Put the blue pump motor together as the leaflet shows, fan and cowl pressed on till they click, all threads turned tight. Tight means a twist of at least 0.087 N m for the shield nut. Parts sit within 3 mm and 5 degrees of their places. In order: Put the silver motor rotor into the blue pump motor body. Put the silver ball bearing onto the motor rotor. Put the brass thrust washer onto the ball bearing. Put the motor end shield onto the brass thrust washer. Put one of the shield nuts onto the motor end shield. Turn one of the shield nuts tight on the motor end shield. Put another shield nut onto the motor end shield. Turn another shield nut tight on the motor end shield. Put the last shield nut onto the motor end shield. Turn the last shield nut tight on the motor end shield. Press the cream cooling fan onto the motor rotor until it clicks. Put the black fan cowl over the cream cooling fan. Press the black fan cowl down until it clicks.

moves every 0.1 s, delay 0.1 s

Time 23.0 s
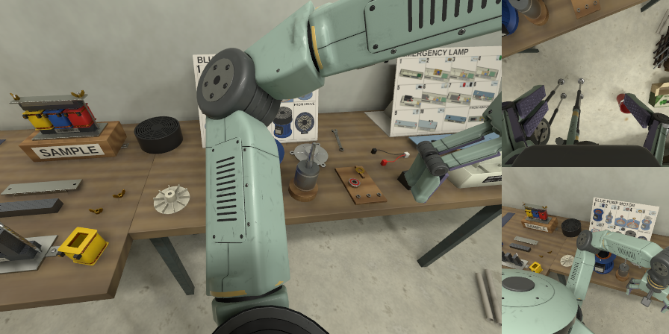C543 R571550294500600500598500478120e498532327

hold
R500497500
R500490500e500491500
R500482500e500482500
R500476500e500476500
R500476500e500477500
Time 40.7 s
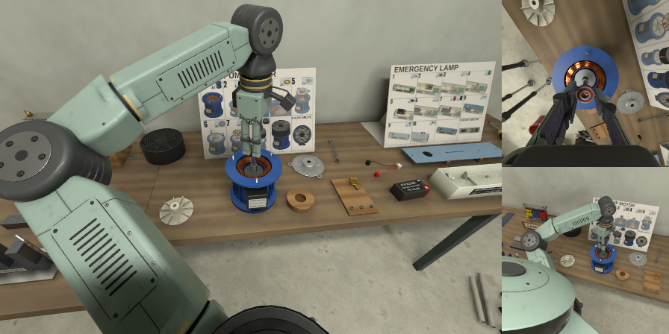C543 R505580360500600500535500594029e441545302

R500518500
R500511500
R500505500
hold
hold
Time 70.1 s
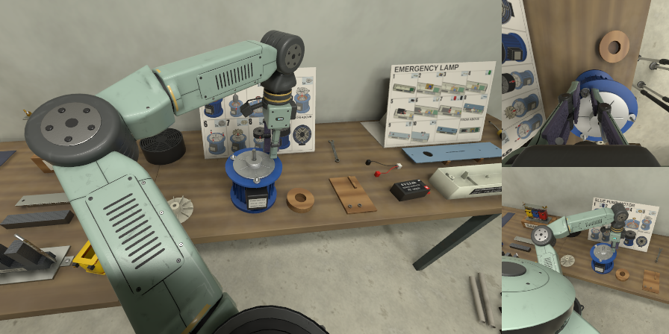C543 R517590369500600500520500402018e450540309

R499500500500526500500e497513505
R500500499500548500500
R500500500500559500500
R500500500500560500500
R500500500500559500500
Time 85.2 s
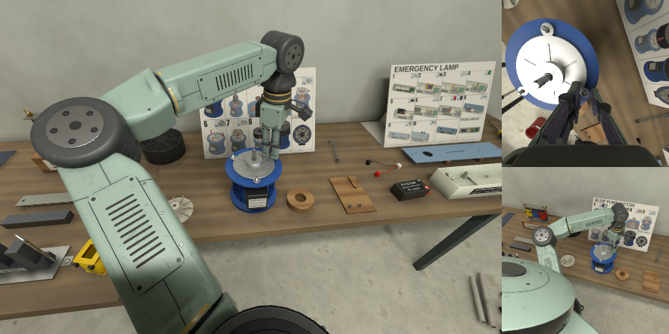C543 R517590369500600500528500596018e450542310

R499500500500437500500e500498499
R500500500500438500500e499503501
R500500500500437500500e500498499
R500500499500439500500e499502500
R499500499500437500500e500497498
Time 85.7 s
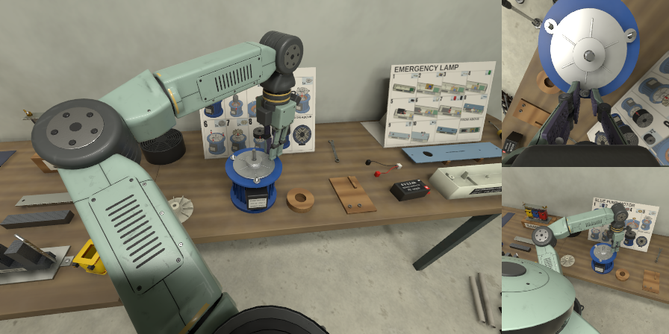C543 R517590369500600500426500567018e450542310

R500500499500437500500e499502500
R500500499500437500500e500497499
R500501499500437500500e499502501
R500500500500437500500e500498499
R501501500500438500500e500502501
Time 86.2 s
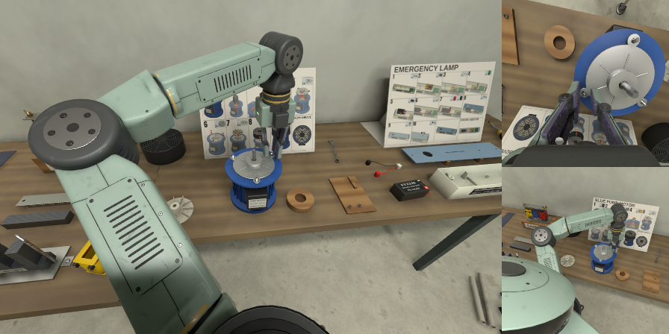C543 R517590369500600500408500461018e449542310

R500501500500438500500e501497499
R501501499500438500500e500502501
R501501499500438500500
R501501500500441500500e502490496
R501501500500450500482e502492497
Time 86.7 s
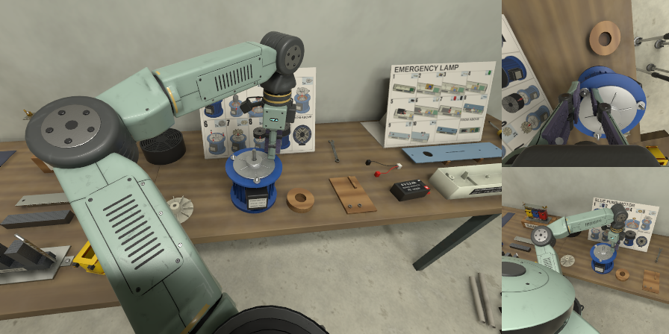C543 R517590368500600500494500400018e450541309

R500501500500472500500
R500501501500496500500
R500500500500526500500e497512505
R500500499500548500500
R499500499500560500500
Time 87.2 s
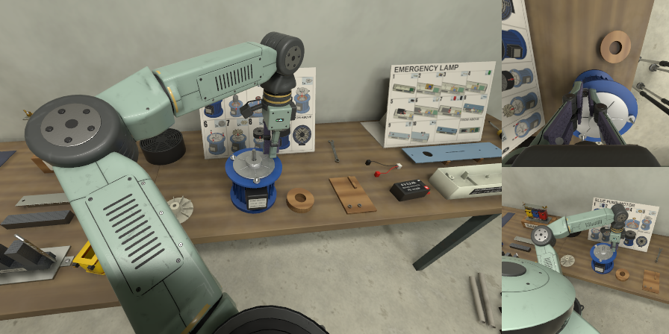C543 R517591369500600500505500400008e450541309

R499500499500562500500
R499500500499562500500
R500500500499560500500
R500500500500562500500e500510504
R500500500500561500500e499505501
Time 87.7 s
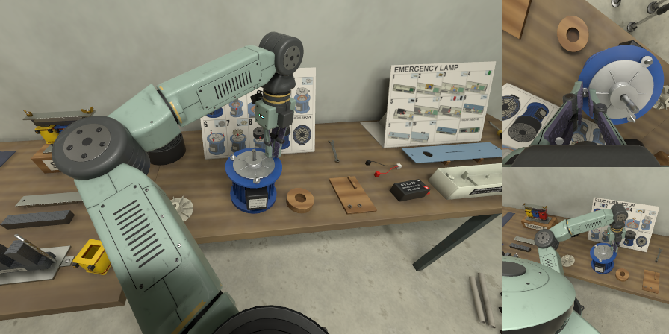C543 R517591369500600500414500448008e449550313

R500500500500561500500e499500499
R500500500500561500500e499499499
R500500500500561500500
R500500500500561500500e500500500
R500501500500560500500e500498499
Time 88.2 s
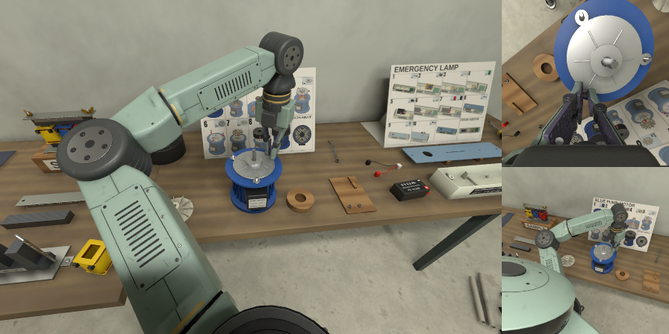C543 R517591369500600500415500552008e449552314

R501501500500560500500e500498499
R501501500500560500500e500500500
R501501500500560500500
R501501500500561500500e500498499
R501501499500561500500
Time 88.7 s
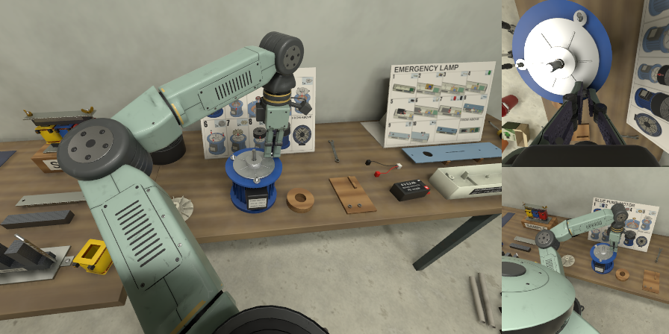C543 R517591369500600500506500600008e449552314

R501501499500561500500e499500499
R501501499500561500500e499500499
R501501499500561500500e499502500
R501501499500557500500e499498498
R501501499500545500500
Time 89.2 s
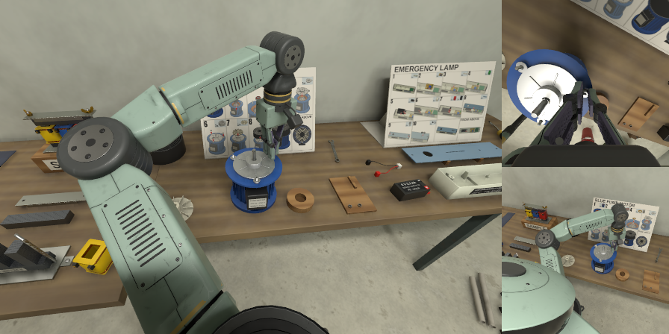C543 R517590369500600500591500541008e449551314

R500501499500529500500
R500501499500514500500
hold
R500501499500501499500
hold
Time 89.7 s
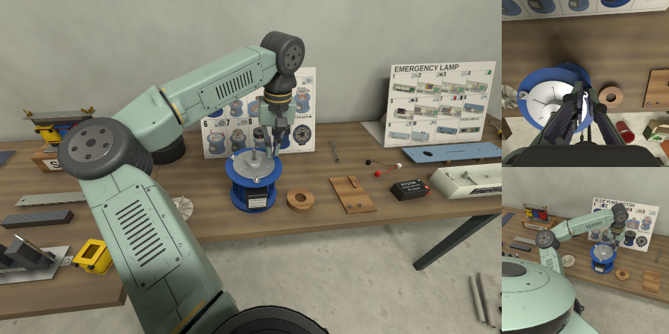C543 R517590369500600500600500505008e449551314

hold
R500501499500509500500
R500501499500519500500
R500501499500525500500e499500499
R500501499500527500500e499492496
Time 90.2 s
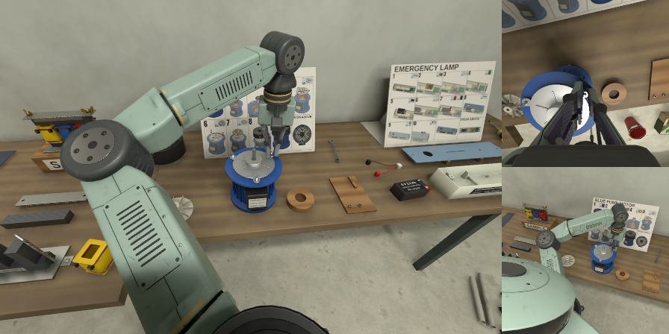C543 R517590369500600500599500488008e449553315

R500501499500525500500
R500501499500521500500e499500499
R500501499500512500500
hold
hold
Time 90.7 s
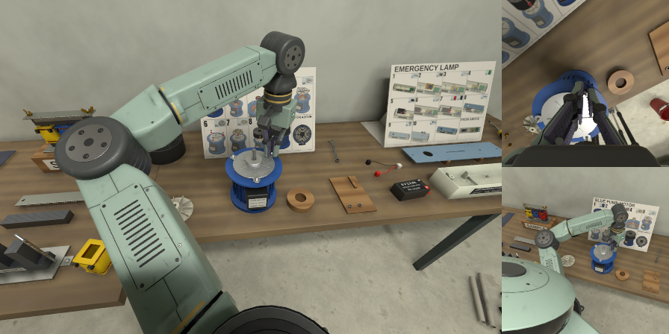C543 R517590369500600500589500455006e449551314

R500500500500489499511
R500500500500476499500
R500500500500464500500
R500500500500458500500
R500500500500454500500
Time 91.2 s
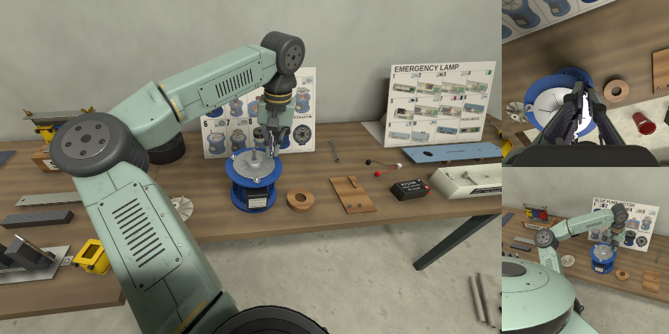C543 R517590369500600500599500489006e449549313

R500500500500456500500
R500501500500461500500
R500501500500471499482e500489494
hold
R500501500500502500500
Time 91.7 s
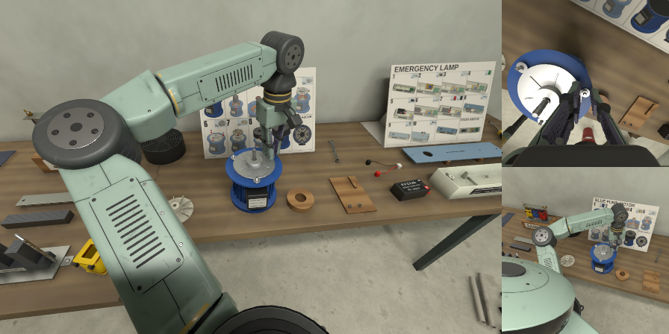C543 R517590369500600500585500552011e450542310

R501501500500526500500
R500501500500547500500
R500501499500557500500
R500501499500557500500
R500501500500545500500
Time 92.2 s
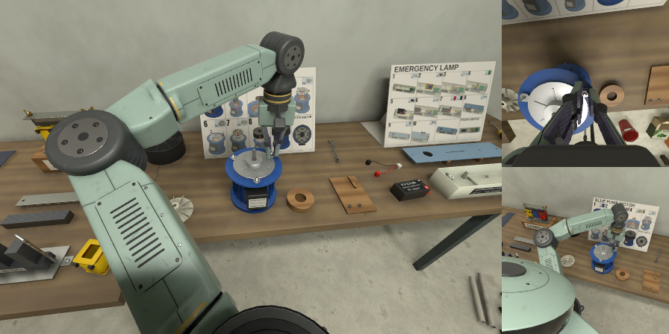C543 R517590369500600500600500491009e449547312

R501501500500530500500
R501501500500515500500
hold
hold
R500500499500489500511
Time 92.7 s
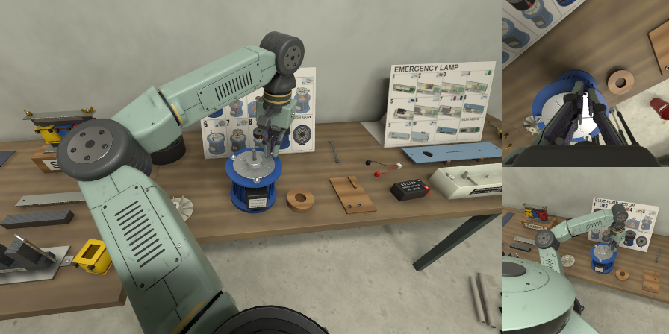C543 R517590369500600500589500455006e449552314

R500500500500477500500
R500500500500466500500e501487495
R500501500500458500500
R500502500500455500500
R500502500500457499500
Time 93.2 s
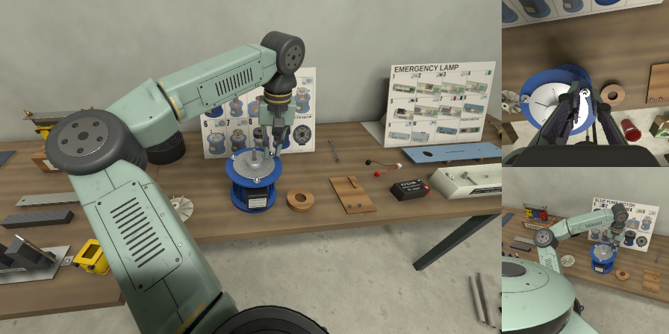C543 R517590369500600500600500506018e449547312

R500502500500462499500
R501502501500470500482
hold
R501501500500502500500
R500501500501526499500
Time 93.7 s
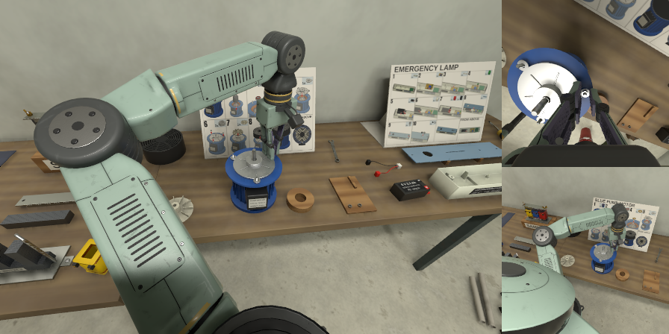C543 R517590369499600500586501550008e450543311

R501501499500547499500
R501501499500557500500e497516506
R500501499500557500500
R500501499500546500500
R500501499500531500500
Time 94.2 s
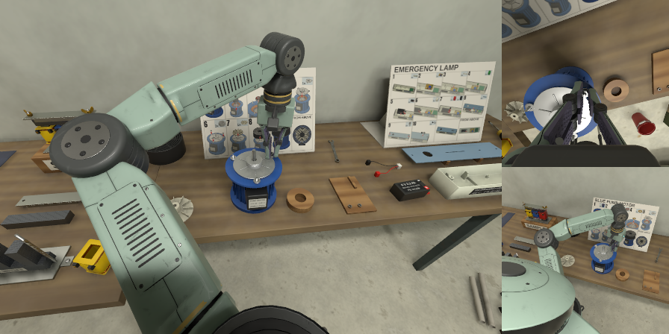C543 R517591369500600500596500473008e449549313

R501501500500516500500
hold
hold
R501500500500501500511
R501499500500500500500
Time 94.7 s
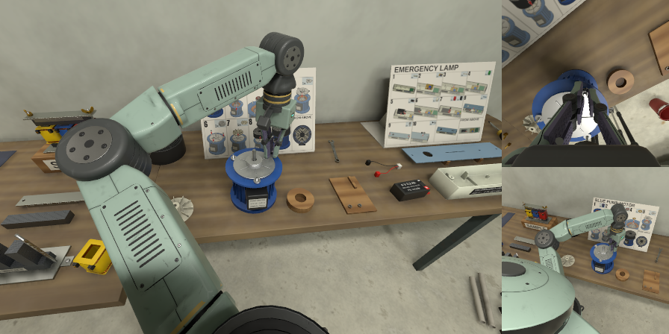C543 R517591369500600500590500456009e449551314

hold
hold
hold
hold
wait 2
R503489499500494500500
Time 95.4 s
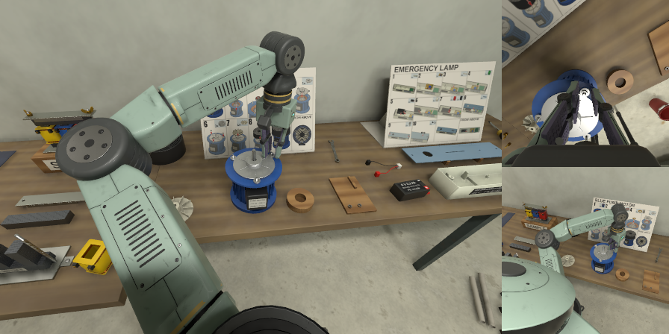C543 R517590369500600500590500456020e449551314

R509479497500485500500
R524479491500471500500
R539488486500459500535
R548498484500451500500
R550504483500449500500e527486511
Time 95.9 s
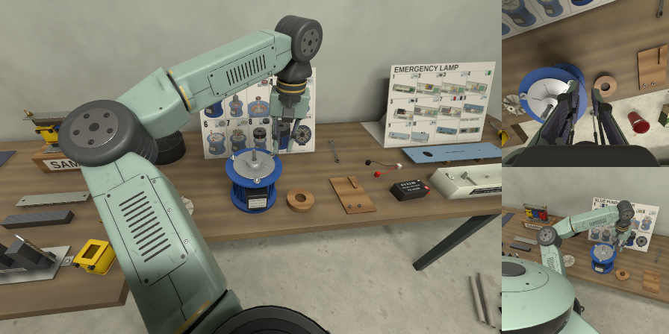C543 R529583365500600500600500501023e458541316

R548509483500450500500e526500517
R548513483500450499500e527504519
R547515484500450499500e528508520
R547517483500450500500e532505518
R546519484500450500500e532509518
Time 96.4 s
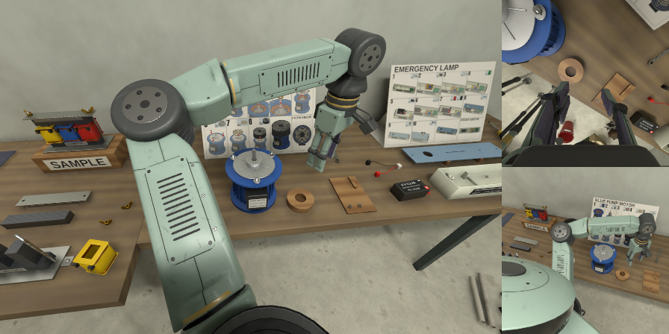C543 R555589356500600500561500579055e473542325

R545521484501450500500e533506515
R544524485501450499500e532513516
R541527486500450499500e532511513
R536532487500451499500e528507509
R527533491500457500500e522510508
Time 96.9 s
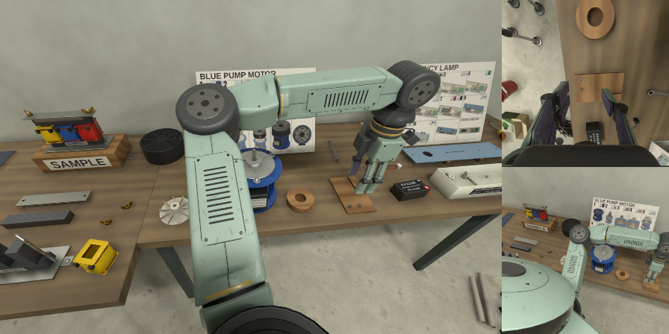C543 R576600349499600500484500599055e487546332

R515527495500472499500e512519509
R506521498500487499500e503519507
R500511500
hold
hold
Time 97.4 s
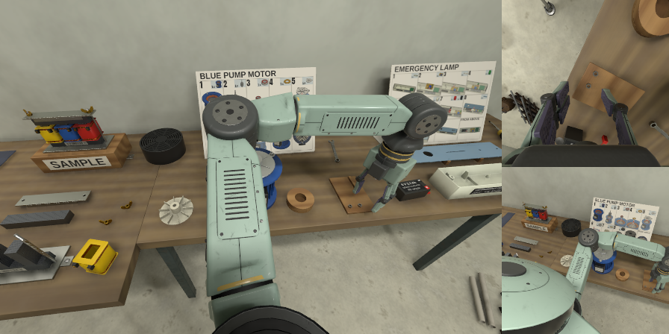C543 R583612346500600500444500583055e494552335

hold
hold
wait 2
R498509502500494500465
R497519505500490500500
R497522505500492500500
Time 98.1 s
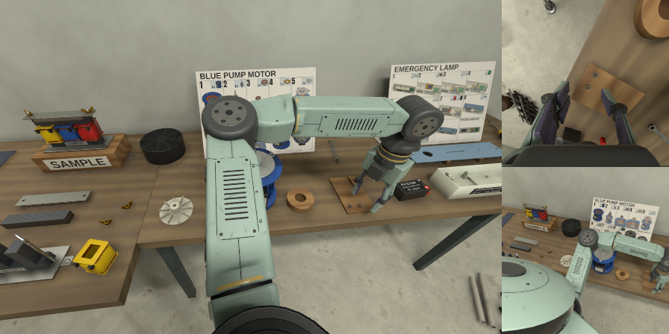C543 R583615347500600500440500580052e493553335

R498517502
R499510500
R500505500500500500468
hold
R500501500
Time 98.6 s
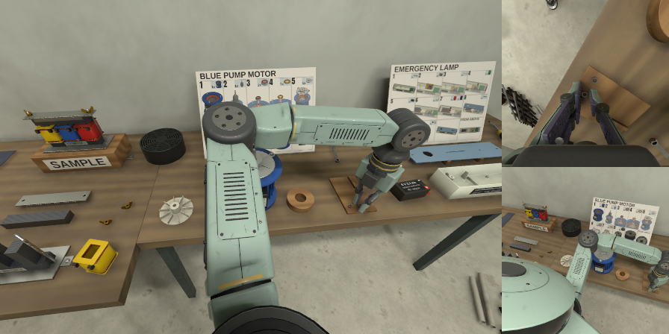C543 R582621348500600500437500577009e492556336

hold
hold
R496489500500491500500
R490477500500481500500
R477467499500467500500
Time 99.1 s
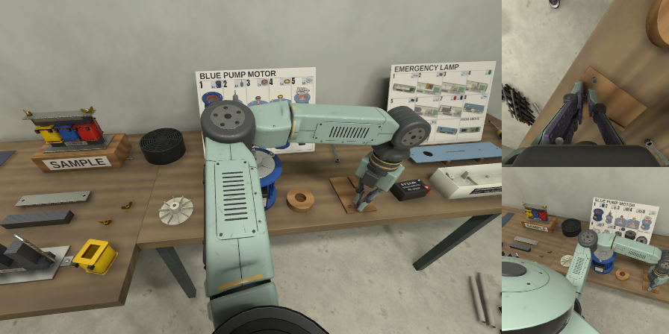C543 R580617347500600500427500569006e491553335

R464465498500457500500e466482486
R456466498500451500500e459488484
R452468498499450500500e457495483
R450470498499450501500e457495480
R448472498499449501500e457488474
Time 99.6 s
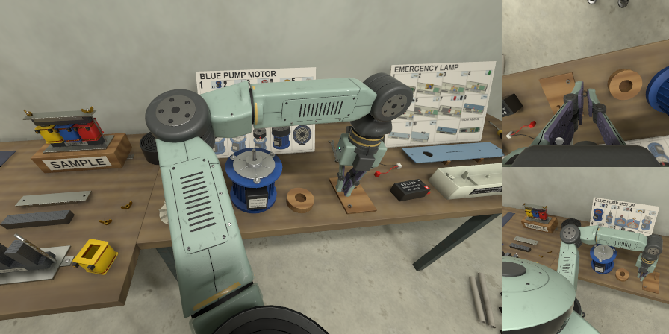C543 R561601347501600500400501501006e475547328

R448475498499449501500e459490472
R449476497500451501500e461495472
R447477498500450500500
R446479498499450500500
R445480498499449500500e467484457
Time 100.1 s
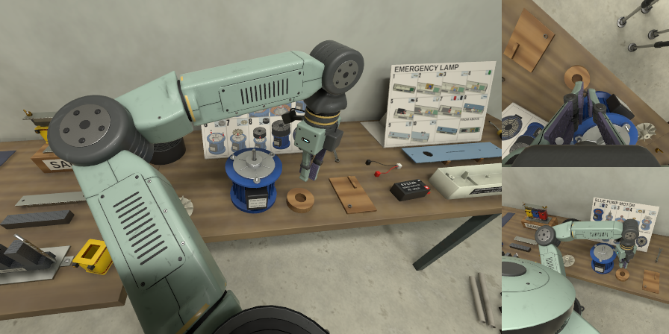C543 R534588345501600501438501422006e453542313

R446482497499450501500e469497463
R448487498499452501500e472499463
R452495498499457501500e478496463
R470504498500473501500
R488511499500488501500
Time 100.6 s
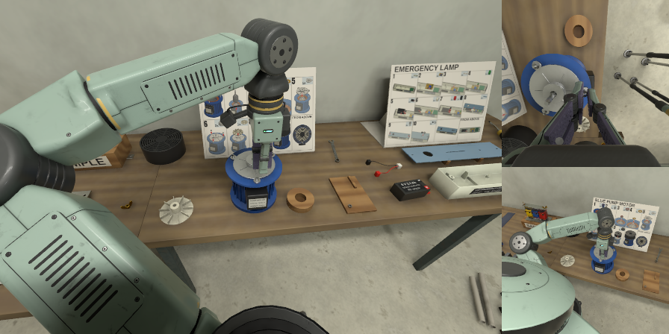C543 R508582344500600500516500401006e438538292

R498510501
R500505501500500500500
hold
hold
R501505500500496500500
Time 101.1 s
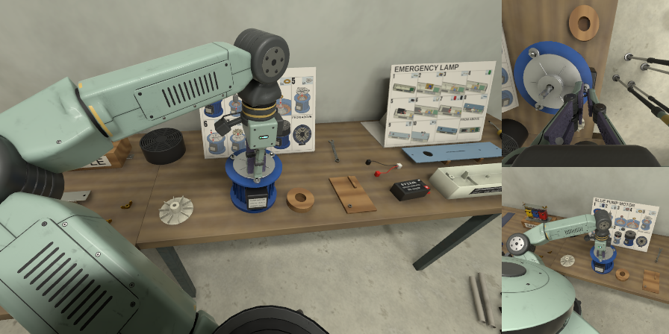C543 R506585344500600500521500402006e436539289

R501510500500493500500
R500511500500494500500
R500509500
R500505500
hold
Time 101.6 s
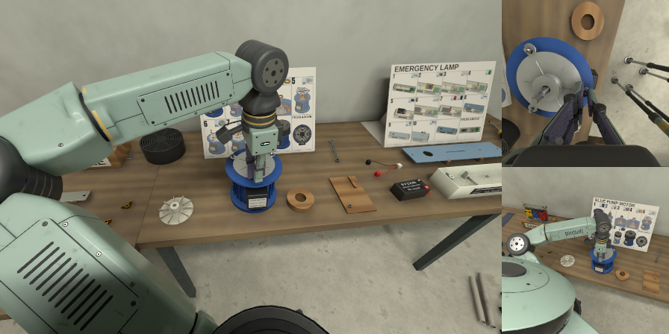C543 R506589344500600500528500404006e436539289

R500501500
hold
R500501500500503500500
R500501500500514500500
R500501500500529500500
R500501500500544500500e495525513
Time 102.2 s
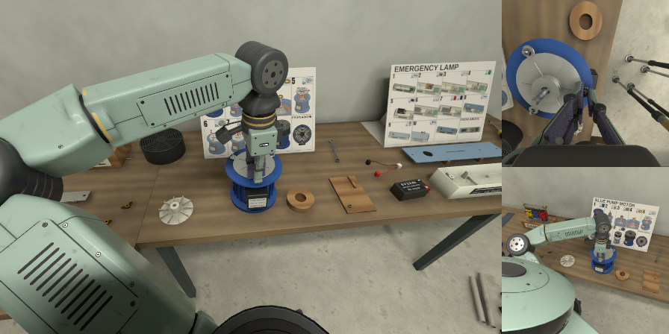C543 R506589344500600500520500402006e435540289

R500501501500556500500
R500501501499562500500e497519510
R500501501500563500500e499511506
R500501501500562500500e500503502
R500501501500563500500e500499499
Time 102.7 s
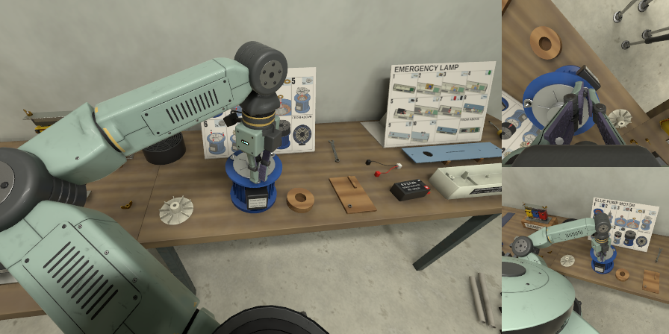C543 R506590344500600500432500427006e434550294

R500501501500562500500e500502501
R500501501500563500500e501500501
R500501501500563500500e500498499
R501501501500562500500e500501501
R501501501500563500500e501500501
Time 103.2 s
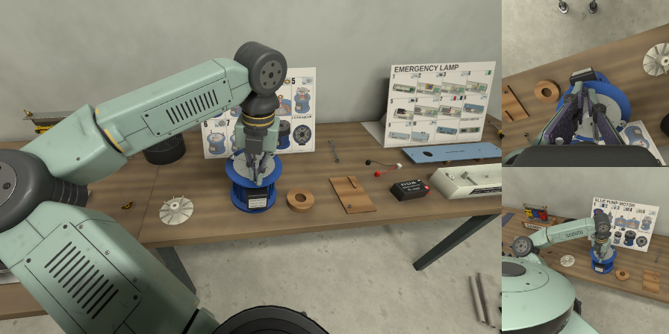C543 R506590344500600500405500530006e434550294

R501501501500562500500e501500501
R501501501500563500500e501499501
R501501501500562500500e500499500
R501501500500563500500e500505503
R501501500500562500500e500502501
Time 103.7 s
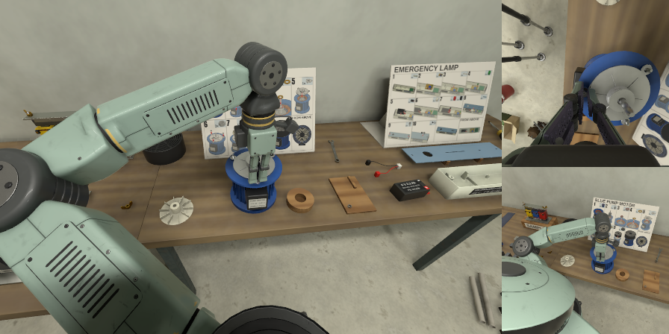C543 R506590344500600500486500599006e434550295

R501501500500563500500e501498500
R501501500500562500500e500500500
R501501500500562500500e500500500
R501501500500562500500e500500500
R501501500500563500500e500500500
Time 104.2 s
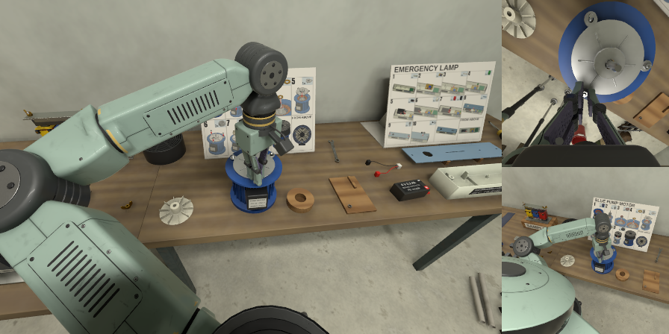C543 R506590344500600500589500546006e434550295

R500501500500559500500e501501501
R500501500500540500500e500497498
R500501500500516500512e501492496
R500500501500486500500
R501500501500462500500
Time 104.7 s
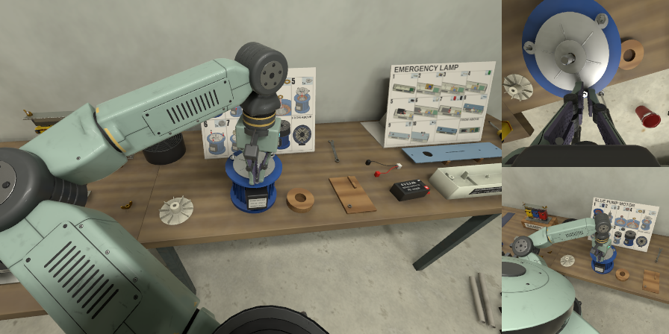C543 R506590344500600500598500479007e434549294

R500500501500446500500e503480490
R499499500500439500500e502486492
R499500500500437500500e501497498
R500500501500438500500e501498499
R500500501500438500500e501497499
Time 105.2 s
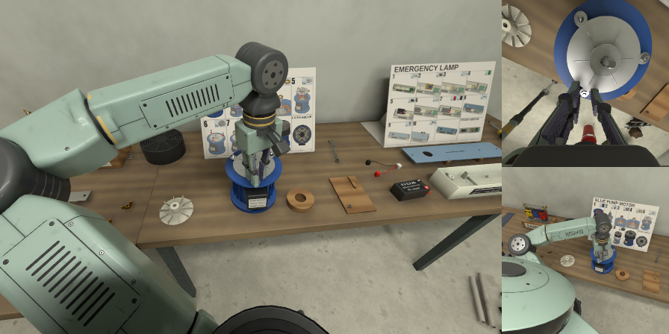C543 R506590344500600500577500564018e435542291

R499499500500438500500e499500500
R499500500500437500500e499502501
R499500500500438500500e500500499
R499500500500438500500e500502500
R499500499500437500500e499503501
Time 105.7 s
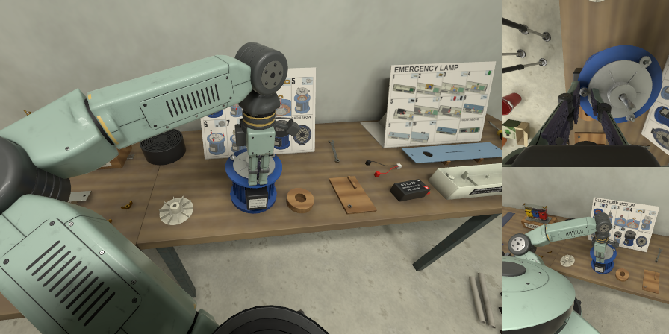C543 R506590344500600500477500597018e435541290

R500500500500438500500e500497498
R500500500500438500500e500497498
R500500499500437500500e500499499
R500500499500437500500e500499499
R500500499500438500500e500501500
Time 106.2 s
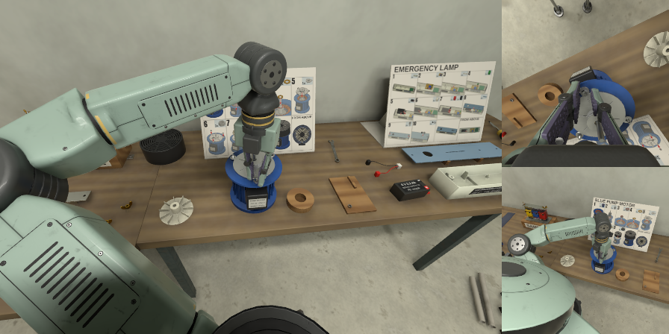C543 R506590344500600500402500519018e435541290

R500500499500438500500e499503501
R500501499500438500500e500500500
R500501500500438500500e500500500
R501501500500437500500e500502501
R501500500500438500500e501496498
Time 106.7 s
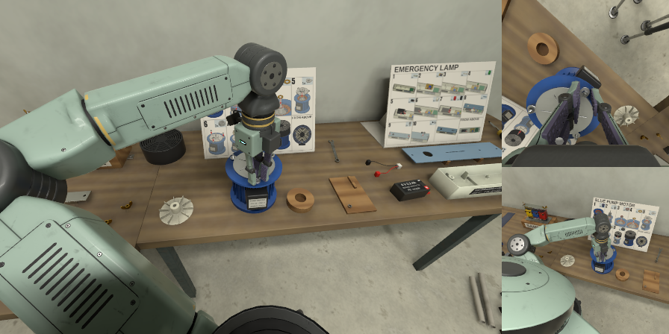C543 R506590344500600500439500421018e435541290

R501500499500441500500e502494498
R500500499500450500482e501495498
R500500500500472500500
R500500501500497500500
R500500500500526500500
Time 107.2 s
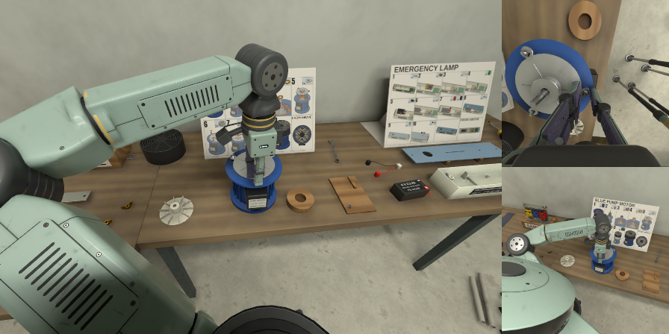C543 R506590344500600500525500403014e435540289

R500500500500547500500e495526513
R500500500500558500500
R500500501500560500500e498519510
R500500501500560500500e499511506
R500500501500560500500e500502501
